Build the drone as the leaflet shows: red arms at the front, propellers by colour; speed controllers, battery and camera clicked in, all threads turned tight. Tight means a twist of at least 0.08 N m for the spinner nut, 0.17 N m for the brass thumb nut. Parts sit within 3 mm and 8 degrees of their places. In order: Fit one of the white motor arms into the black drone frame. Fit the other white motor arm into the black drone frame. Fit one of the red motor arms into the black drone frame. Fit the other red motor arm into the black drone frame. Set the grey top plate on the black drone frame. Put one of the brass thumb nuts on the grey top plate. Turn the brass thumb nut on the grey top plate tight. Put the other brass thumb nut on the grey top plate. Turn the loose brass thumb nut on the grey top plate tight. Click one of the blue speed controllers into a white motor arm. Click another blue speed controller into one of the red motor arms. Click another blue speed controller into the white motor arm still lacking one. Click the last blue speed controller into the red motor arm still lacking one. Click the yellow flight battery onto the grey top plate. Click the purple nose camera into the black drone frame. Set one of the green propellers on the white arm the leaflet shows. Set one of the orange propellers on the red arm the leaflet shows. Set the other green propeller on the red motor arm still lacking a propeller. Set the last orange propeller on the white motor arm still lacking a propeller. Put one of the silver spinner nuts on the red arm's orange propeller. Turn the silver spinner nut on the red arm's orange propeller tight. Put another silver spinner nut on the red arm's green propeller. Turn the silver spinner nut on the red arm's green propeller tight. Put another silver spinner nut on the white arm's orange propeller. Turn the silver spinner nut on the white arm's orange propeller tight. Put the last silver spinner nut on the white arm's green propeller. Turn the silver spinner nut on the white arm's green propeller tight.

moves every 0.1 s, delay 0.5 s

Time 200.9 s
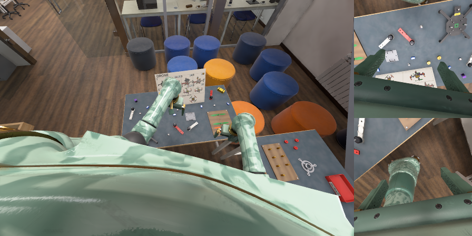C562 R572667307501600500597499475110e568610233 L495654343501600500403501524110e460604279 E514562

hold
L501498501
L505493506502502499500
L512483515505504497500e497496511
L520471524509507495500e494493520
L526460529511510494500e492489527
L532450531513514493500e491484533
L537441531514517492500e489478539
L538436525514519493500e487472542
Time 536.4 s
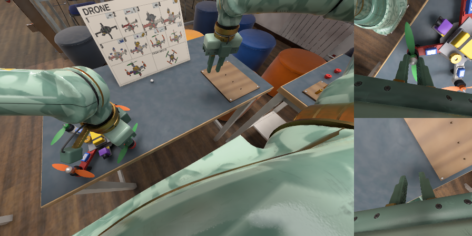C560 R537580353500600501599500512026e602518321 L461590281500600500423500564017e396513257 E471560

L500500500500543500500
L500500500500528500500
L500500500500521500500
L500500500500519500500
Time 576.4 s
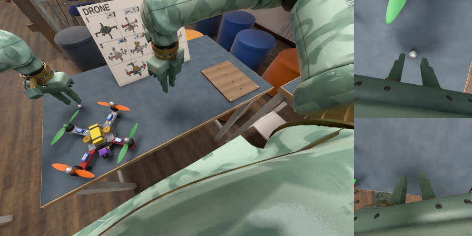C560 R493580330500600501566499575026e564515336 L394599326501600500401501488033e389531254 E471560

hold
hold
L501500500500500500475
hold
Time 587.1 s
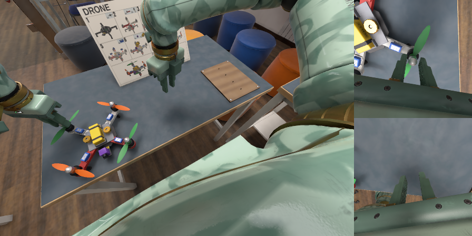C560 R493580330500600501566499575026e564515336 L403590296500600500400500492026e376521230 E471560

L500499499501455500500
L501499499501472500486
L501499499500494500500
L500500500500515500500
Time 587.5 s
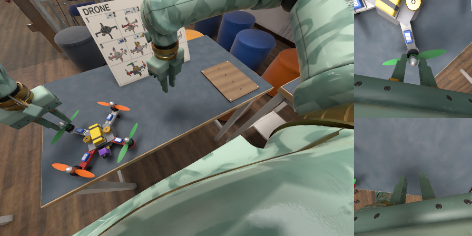C560 R493580330500600501566499575026e564515336 L403590296500600500444500417026e378515231 E471560

L500500500500537500500
L500500500500553500500
L500500500500560500494
L500500500500561500500
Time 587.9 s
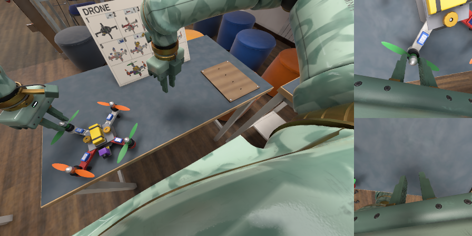C560 R493580330500600501566499575026e564515336 L403590296500600501507501400021e379510232 E471560

L500500500500562500500
L500500500500562500500
L500500500501562500500e497512498
L500500500501561500500
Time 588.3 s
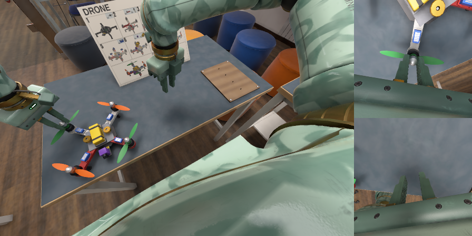C560 R493580330500600501566499575026e564515336 L403590296501600500462500408017e378514231 E471560

L500500500500561500500
L500500500500561500500
L500500500501562500500
L500500500501561500500
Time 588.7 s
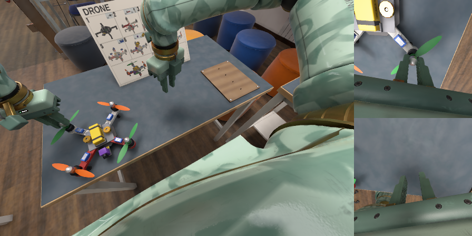C560 R493580330500600501566499575026e564515336 L403590296501600500404501472017e376521230 E471560

L500500500500562501500
L500500500500562501500
L500500500501562500500
L500500500501561500500
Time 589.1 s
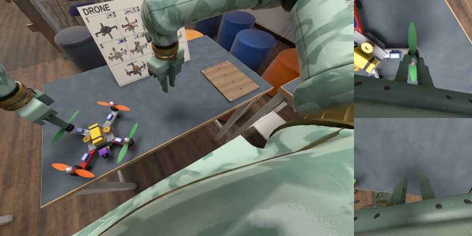C560 R493580330500600501566499575026e564515336 L404590296501600500418501558017e375526230 E471560

L500500500500561500500
L500500500500561500500
L500500500501562500500
L500500500501562500500
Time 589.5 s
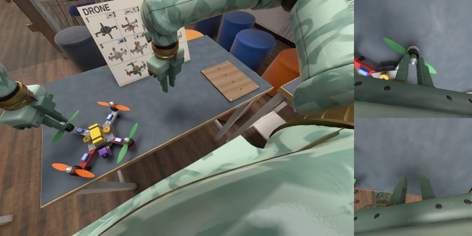C560 R493580330500600501566499575026e564515336 L403590296500600500494500600017e374532229 E471560

L500500500500561500500
L500500500500558500500
L500500500500545500500
L500500500500530500500
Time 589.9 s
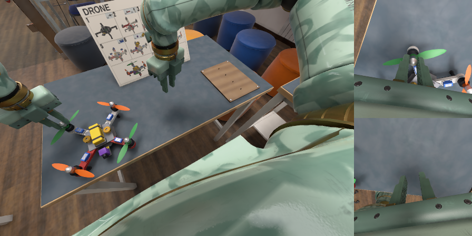C560 R493580330500600501566499575026e564515336 L403590296501600500574500567017e374537229 E471560

L500500500500515500500
hold
hold
L500500500501491500510
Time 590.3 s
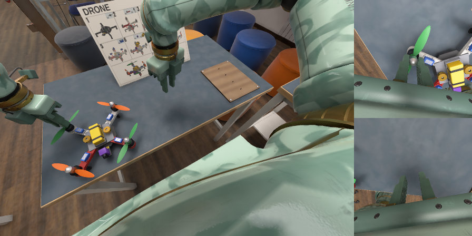C560 R493580330500600501566499575026e564515336 L404590296501600500599499486017e375543229 E471560

L500500500501479500509
L500500499500462500500
L501499499500448500500
L501499499500441500500
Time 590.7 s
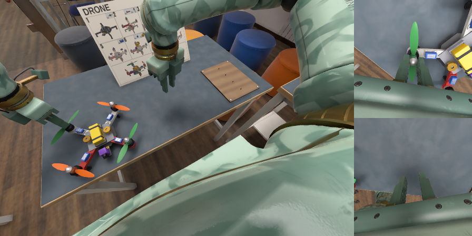C560 R493580330500600501566499575026e564515336 L404590296501600500591499459017e375545230 E471560

L500499500500439500500
L500499500500438500500e499483500
L500499499500439500500
L501499499500439499500
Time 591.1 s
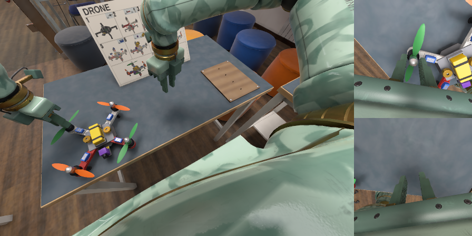C560 R493580330500600501566499575026e564515336 L403590296501600500599499488026e375543229 E471560

L501499499500438499500
L500500500500438500500
L500500500500439500500
L501499500500439500500
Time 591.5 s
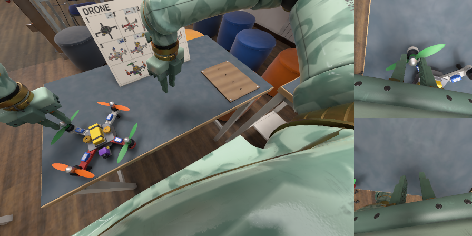C560 R493580330500600501566499575026e564515336 L403590296500600500573500569026e374537229 E471560

L501499499500439500500
L500499499500439500500
L500499500500439499500e502484501
L500499500500439499500
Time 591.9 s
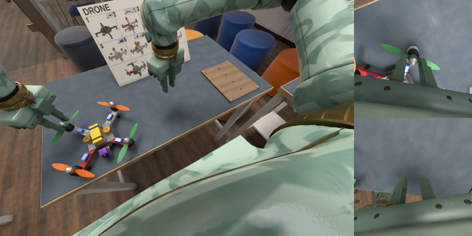C560 R493580330500600501566499575026e564515336 L403590296501600500491500600026e374531229 E471560

L500499500500439500500
L501499499500439500500
L501499499500438500500
L500500499500438500500
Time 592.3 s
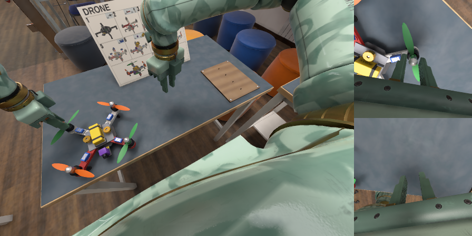C560 R493580330500600501566499575026e564515336 L403590296500600500417500556026e375526229 E471560

L500500500500439499500
L501499500500439499500
L501499500500441500500e507482504
L500499499500455500500
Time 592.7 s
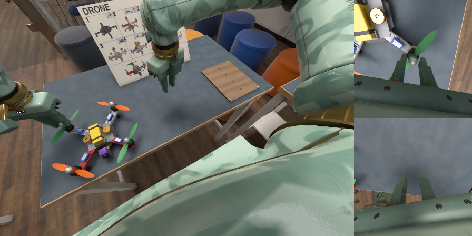C560 R493579330500600501566499575026e564515336 L404590296500600501404501471026e376519230 E471560

L500499499500472500486
L500500499500494500500
L500500500500515500500
L500500500500537500500
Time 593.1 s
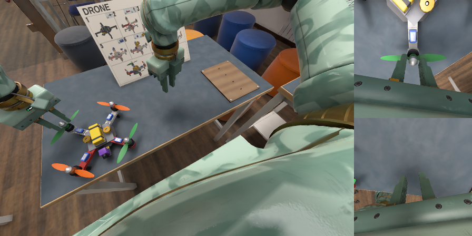C560 R493580330500600501566499575026e564515336 L404590296501600500463501407026e378514231 E471560

L500500500500553500500
L500500500500560500494
L500500500500562500500
L500500500501561500500
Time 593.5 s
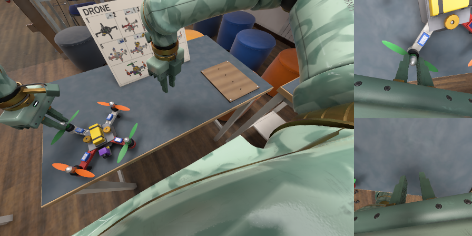C560 R493580330500600501566499575026e564515336 L403590296500600500506500400017e379510232 E471560

L500500500501561500500
L500500500500562500500
L500500500500562500500
L500500500500562500500
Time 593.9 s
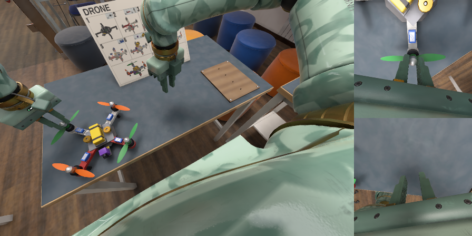C560 R493580330500600501566499575026e564515336 L403590296501600500442500418017e377515231 E471560

L500500500500561500500
L500500500500561500500e498510498
L500500500501561500500
L500500500501562500500
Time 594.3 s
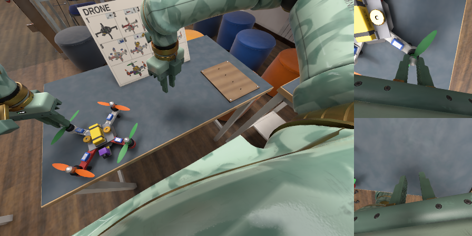C560 R493580330500600501566499575026e564515336 L403590296501600500400501494017e376522230 E471560

L501500500500562500500
L501500500500561500500
L501500500501561500500
L500500500501562500500
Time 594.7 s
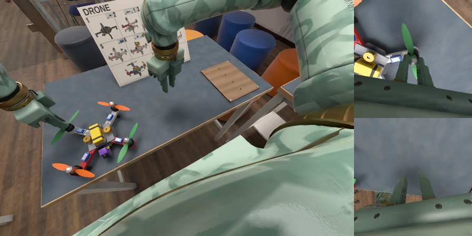C560 R493580330500600501566499575026e564515336 L403590296501600500433501574017e375527229 E471560

L500500500500562500500
L500500500500561500500
L500500500501561500500
L500500500501561500500
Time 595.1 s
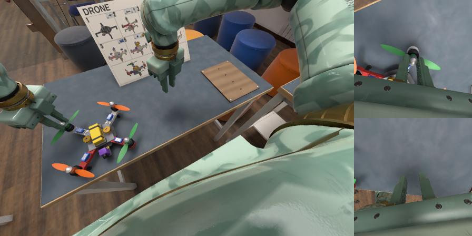C560 R493580330500600501566499575026e564515336 L403590296501600500516500599017e375533229 E471560

L500500499500559500500
L500500499500546500500
L500500500500528500510
L500500500500505500509
